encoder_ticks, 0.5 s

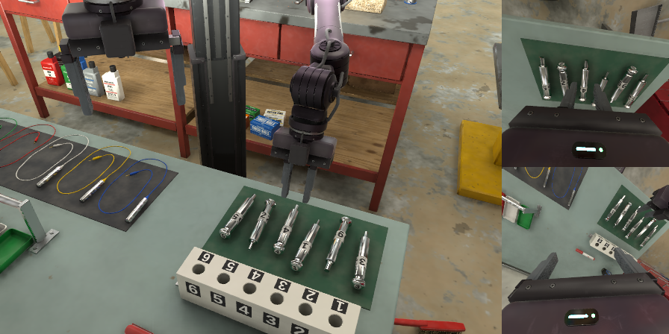R joints 108 31 -121 83 -71 18 141, 555 -201 340, 0 0 -100, 0 100 0, 110. L joints 8 3 -20 77 -22 -65 8, 507 59 73, 24 -16 -96, 56 83 0, 32. Torso joints 931. Camera 1043 -153 602, -76 17 -63, 22 98 0
3281,2401,673,2996,1244,2252,3653,110,2142,2079,1817,2921,1795,1304,2144,32,931

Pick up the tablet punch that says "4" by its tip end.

3282,2402,673,2996,1244,2252,3653,110,2166,2083,1787,2820,1830,1390,2127,32,931
